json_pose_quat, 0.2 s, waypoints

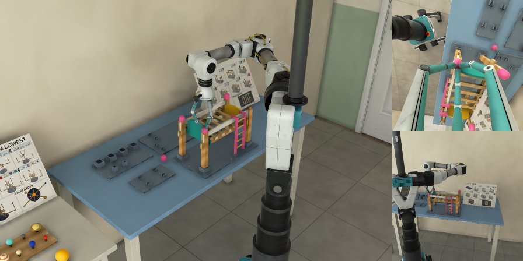R 360 -253 250, 0 0 -100, 68 -73 0, 9, tips 0 -11 200, 9 5 199, -9 5 199. Base. Camera -35 1464 1296, 21 -83 -52, -97 -25 0
{"arm": {"position": [0.360, -0.253, 0.250], "rotation": [0.001, 0.930, 0.367, 0.001], "gripper": 0.009, "thumb": [0.000, -0.011, 0.200], "index": [0.009, 0.005, 0.199], "middle": [-0.009, 0.005, 0.199]}, "base": [0.000, 0.000, 0.000]}

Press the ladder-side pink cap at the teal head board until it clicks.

{"arm": {"position": [0.359, -0.253, 0.238], "rotation": [0.001, 0.930, 0.367, -0.001], "thumb": [0.000, -0.011, 0.199], "index": [0.010, 0.005, 0.200], "middle": [-0.009, 0.006, 0.199]}}
